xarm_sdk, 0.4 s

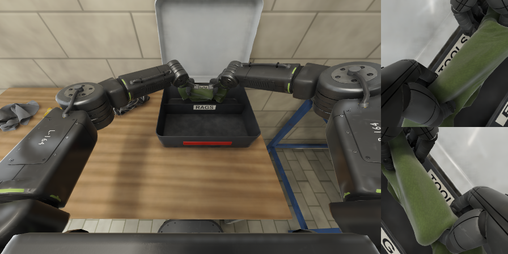R 683 -111 100, 5 1 -100, 96 28 5, 1, tips 15 37 101, 16 54 104, 4 48 104, -10 49 102, -23 50 92. L 688 4 100, 4 -2 -100, -94 34 -5, 1, tips 15 -36 101, 18 -51 105, 4 -48 103, -11 -46 102, -23 -48 92. Base. Head 0 52. Camera 131 -1 551, 61 0 -79, 0 -100 0
right.set_servo_cartesian([683.4, -111.1, 100.4, 177.0, 0.0, 106.3])
right.set_gripper_position(11)
right.move_thumb(15.3, 37.4, 101.5)
right.move_index(16.5, 53.8, 104.4)
right.move_middle(3.6, 48.1, 103.5)
right.move_ring(-10.4, 48.6, 101.7)
right.move_little(-22.7, 50.3, 91.7)
left.set_servo_cartesian([687.6, 3.6, 99.5, -177.2, -0.3, -110.1])
left.set_gripper_position(6)
left.move_thumb(15.5, -36.4, 101.4)
left.move_index(17.8, -50.8, 104.6)
left.move_middle(4.1, -48.3, 103.4)
left.move_ring(-10.7, -46.5, 102.3)
left.move_little(-23.4, -48.0, 91.9)
base.move(0.0, 0.0, 0.0)
head.move(0.0, 52.0)

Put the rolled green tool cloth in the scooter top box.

right.set_servo_cartesian([690.9, -110.8, 63.8, 176.9, 0.2, 106.4])
right.set_gripper_position(0)
right.move_thumb(16.7, 57.4, 90.5)
right.move_index(16.7, 38.4, 99.4)
right.move_middle(3.7, 45.8, 102.4)
right.move_ring(-10.4, 48.5, 101.6)
right.move_little(-22.8, 50.7, 91.7)
left.set_servo_cartesian([695.1, 3.8, 62.9, -177.0, -0.2, -110.2])
left.set_gripper_position(0)
left.move_thumb(16.0, -55.9, 91.2)
left.move_index(16.9, -35.4, 98.8)
left.move_middle(4.1, -44.1, 101.9)
left.move_ring(-10.5, -46.7, 102.4)
left.move_little(-23.3, -48.4, 91.9)
